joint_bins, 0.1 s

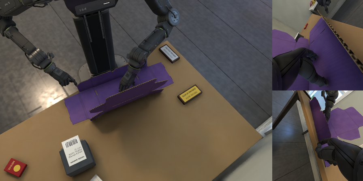R joints -47 50 7 131 49 -32 -33, 300 -265 17, 26 -6 -96, 63 76 12, 0, tips 27 66 79, 24 92 102, 5 33 54, -9 32 49, -19 32 46. L joints 30 33 -60 108 38 -55 -13, 441 30 15, 21 6 -98, -35 94 -1, 69, tips 12 1 105, 17 -81 105, 3 -81 105, -11 -81 102, -23 -82 89. Torso joints 736. Base. Camera 970 -151 1038, -43 19 -88, 38 92 1

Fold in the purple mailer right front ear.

131 124 124 129 123 125 129 0 128 128 128 128 128 128 128 128 128 128 128 128 128 128 128 128 128 128 128 128 128 128 220 128 128 128 128 128 128 128 128 128 128 128 128 128 128 128 128 128 128 128
